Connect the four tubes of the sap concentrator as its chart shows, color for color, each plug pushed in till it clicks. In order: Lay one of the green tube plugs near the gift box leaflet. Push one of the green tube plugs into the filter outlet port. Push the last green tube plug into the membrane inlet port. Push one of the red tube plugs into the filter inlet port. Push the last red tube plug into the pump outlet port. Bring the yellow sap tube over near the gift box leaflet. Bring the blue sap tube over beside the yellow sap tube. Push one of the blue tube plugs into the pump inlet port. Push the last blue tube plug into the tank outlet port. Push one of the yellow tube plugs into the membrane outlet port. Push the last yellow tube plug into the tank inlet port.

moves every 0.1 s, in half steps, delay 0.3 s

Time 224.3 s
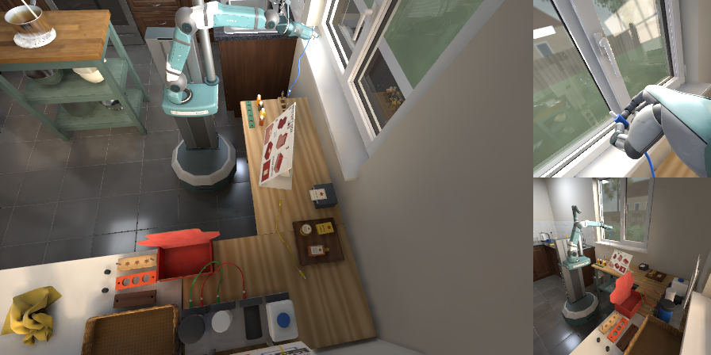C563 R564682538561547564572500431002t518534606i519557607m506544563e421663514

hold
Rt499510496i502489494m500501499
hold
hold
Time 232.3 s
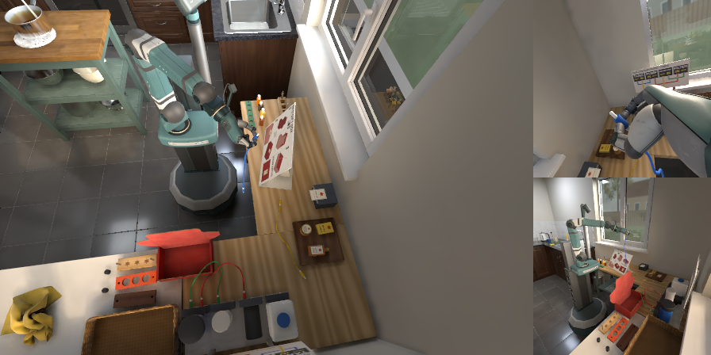C563 R500681371585553501501500400002t519534606i519557607m506545562e387657458

B567501507
B563501507
B559500504
B554500503
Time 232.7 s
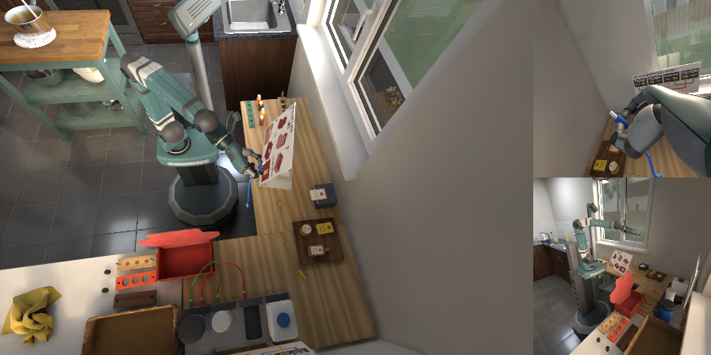C563 R505681343585553502503500400002t519534606i519557607m506545562e390657427

B549500505
B542500505
B535500503
B526500503
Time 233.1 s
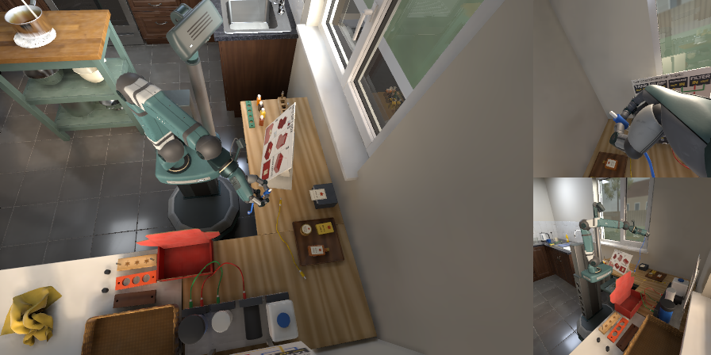C563 R510681320585553504504500400002t519534606i519557607m506545562e394657404

B518500502
B510500501
hold
hold
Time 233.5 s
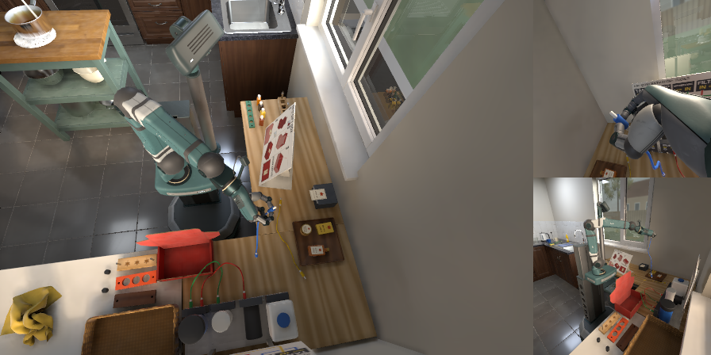C563 R512681309585553504505500400002t519534606i519557607m506545562e395657392

hold
hold
hold
hold
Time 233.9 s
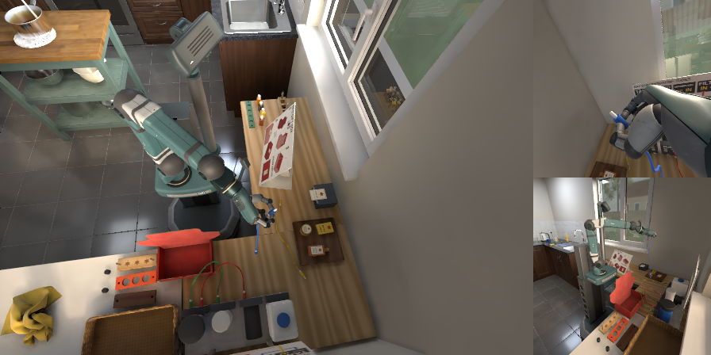C563 R512681309585553504505500400002t519534606i519557607m506545562e396657391

hold
hold
hold
hold
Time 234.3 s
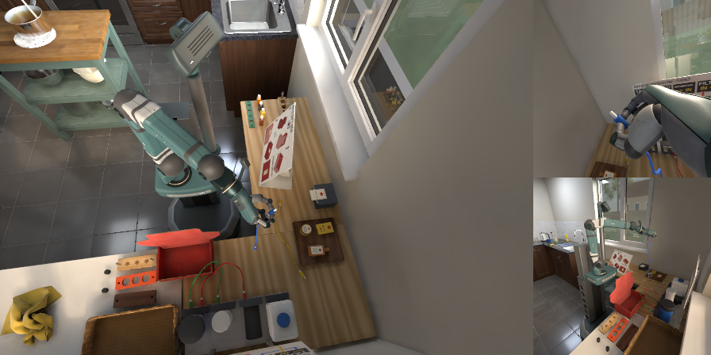C563 R512681309585553504505500400002t519534606i519557607m506545562e396657391

hold
hold
Rt499509496i502489493
hold
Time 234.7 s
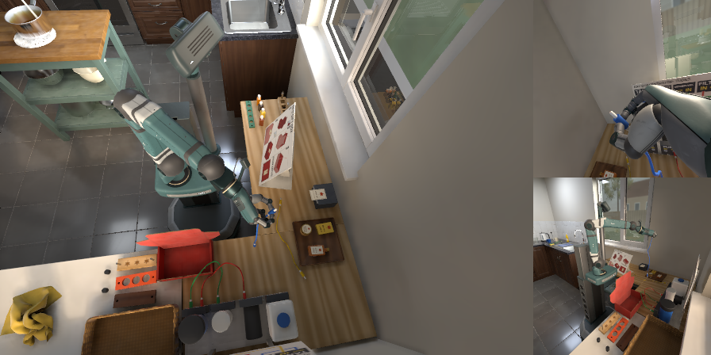C563 R512681309585553504505500400002t519534606i519557607m506545562e396657391

hold
hold
hold
hold
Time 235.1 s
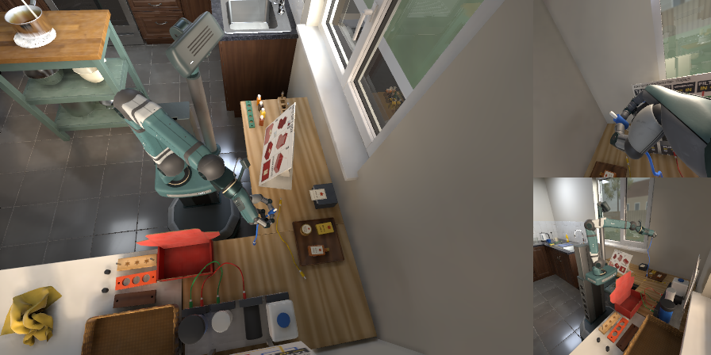C563 R512681309585553504505500400002t518534606i519557607m506545562e396657391

hold
hold
hold
hold
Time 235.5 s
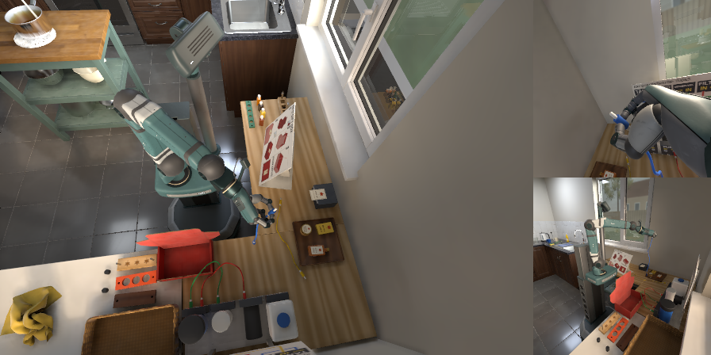C563 R512681309585553504505500400002t517534606i519557607m506545562e396657391

hold
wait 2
R505508482499502498500
R510520463500506496500
R516528447501508493500
